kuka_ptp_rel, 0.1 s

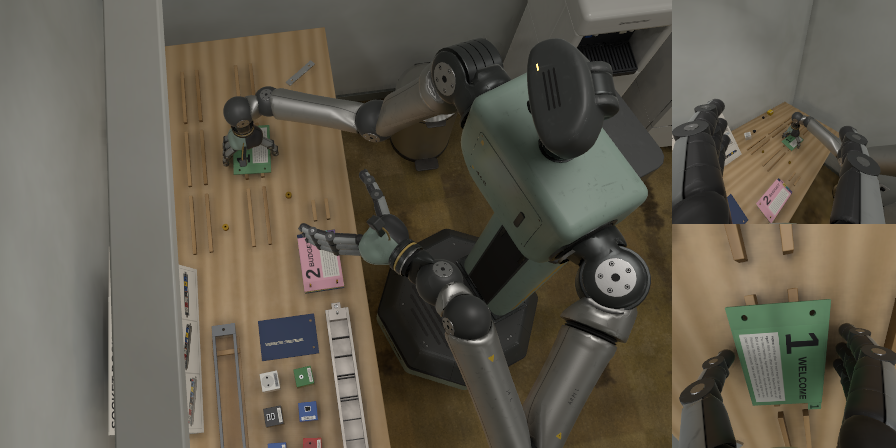R joints 16 18 42 63 -36 -86 15, 459 -568 26, 0 1 -100, 91 -41 0, 119, tips 0 -68 145, 23 69 147, 0 68 147, -23 68 147. L joints 73 36 -50 138 -50 -18 -160, 423 -108 622, 31 -92 -24, -94 -33 4, 126, tips 0 76 145, 23 -74 147, 0 -74 147, -23 -74 147. Torso joints 906. Base. Camera 626 278 1758, -15 -30 -94, -88 47 -1

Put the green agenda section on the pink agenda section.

R: PTP_REL {A1 -0.06, A2 0.03, A3 -0.05, A4 -0.10, A5 0.05, A6 0.16, A7 -0.03}
R: GRIP(117.5)
R: SET_thumb({thumb_x 0.0, thumb_y -2.8, thumb_z -0.9})
R: SET_index({index_x 0.0, index_y 1.7, index_z -0.9})
R: SET_middle({middle_x 0.0, middle_y 2.0, middle_z -0.4})
